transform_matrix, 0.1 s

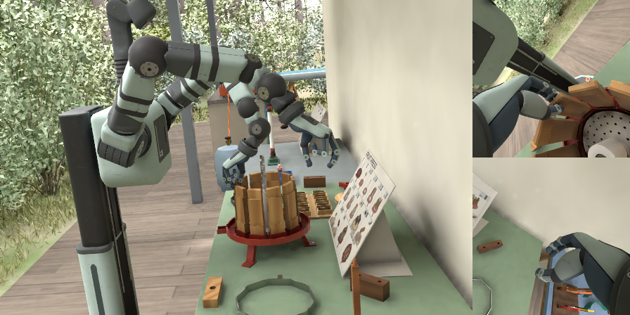R 572 -338 390, 1 -1 -100, 94 -34 1, 36, tips 12 15 104, 19 64 105, 6 63 105, -8 34 55. L 331 68 227, 2 2 -100, 100 0 2, 8, tips 13 -27 105, 20 -48 105, 6 -47 105, -9 -36 47. Base. Camera 486 -1419 686, -9 97 -24, 99 7 -10
right matrix: 0.343 0.939 0.007 0.572 0.939 -0.343 -0.008 -0.338 -0.005 0.009 -1.000 0.390; gripper: 0.036; thumb: 0.012 0.015 0.104; index: 0.019 0.064 0.105; middle: 0.006 0.063 0.105; ring: -0.008 0.034 0.055
left matrix: 0.003 1.000 0.020 0.331 1.000 -0.004 0.023 0.068 0.023 0.020 -1.000 0.227; gripper: 0.008; thumb: 0.013 -0.027 0.105; index: 0.020 -0.048 0.105; middle: 0.006 -0.047 0.105; ring: -0.009 -0.036 0.047
base: 0.000 0.000 0.000

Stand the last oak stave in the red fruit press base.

right matrix: 0.166 0.986 0.003 0.557 0.986 -0.165 -0.030 -0.305 -0.029 0.008 -1.000 0.396; thumb: 0.013 0.015 0.104; index: 0.019 0.063 0.105
left matrix: 0.003 1.000 0.021 0.331 1.000 -0.003 0.025 0.069 0.025 0.021 -0.999 0.246; gripper: 0.009; index: 0.020 -0.049 0.105; middle: 0.006 -0.048 0.105
